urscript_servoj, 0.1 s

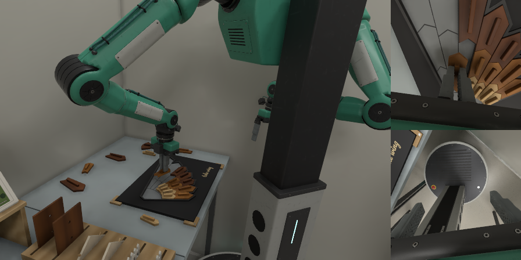R joints -40 3 -18 132 0 -92 9, 176 -132 179, -3 15 -99, 12 -98 -16, 110. L joints -9 52 -52 113 24 -66 -4, 235 292 68, 0 1 -100, -86 -50 0, 7. Torso joints 945. Base. Camera -623 543 561, 86 -38 -34, -38 -92 7
servoj([-0.7062, 0.0582, -0.3143, 2.3090, -0.0026, -1.5974, 0.1591]) # right
rq_move(0) # right
servoj([-0.1515, 0.9096, -0.9050, 1.9668, 0.4102, -1.1486, -0.0733]) # left
rq_move(239) # left
set_torso([0.945])
set_base([0.000, 0.000, 0.0000])

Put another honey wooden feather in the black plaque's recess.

servoj([-0.1716, 0.8471, -0.8964, 1.9381, 0.3670, -1.1639, 0.0150]) # left
rq_move(240) # left
set_base([0.000, 0.000, -0.0004])
